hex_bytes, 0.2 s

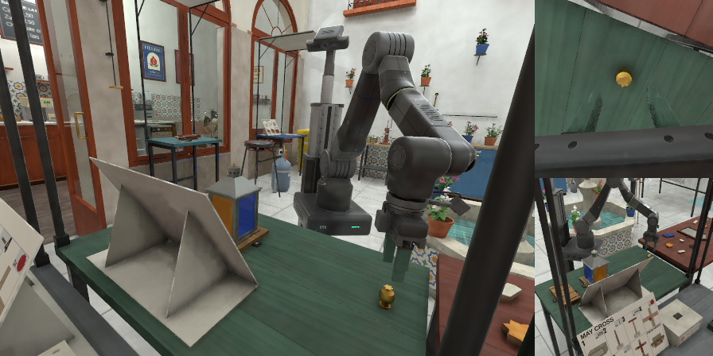R 270 292 435, 0 100 0, -17 0 -99, 55. Camera 1192, 1 26 97, 100 -4 0

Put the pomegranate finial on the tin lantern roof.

7FE7FE82F800800800802
